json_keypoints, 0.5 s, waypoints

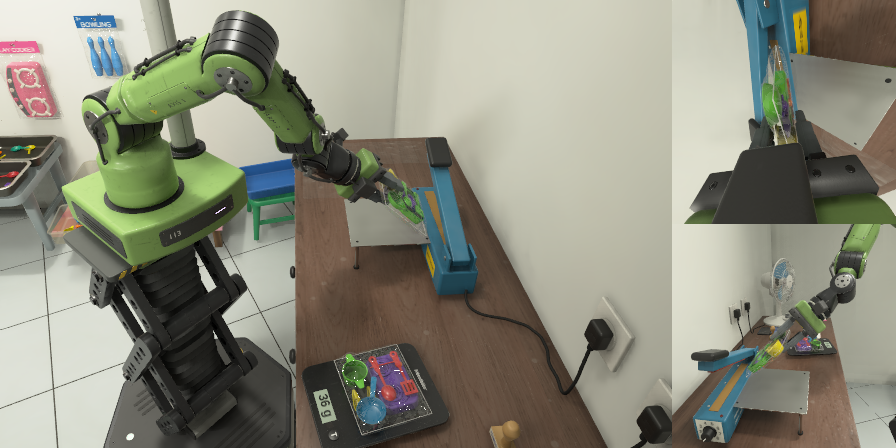R 355 364 188, 31 72 -61, -47 -44 -76, 33. Camera 826 -354 759, -52 60 -61, 76 66 0
{"arm": {"points": [317.5, 277.5, 262.0, 367.7, 376.1, 208.6, 342.8, 352.7, 168.2]}}

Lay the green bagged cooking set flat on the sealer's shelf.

{"arm": {"points": [306.3, 326.2, 221.7, 364.1, 430.0, 178.5, 326.1, 395.1, 117.5]}}
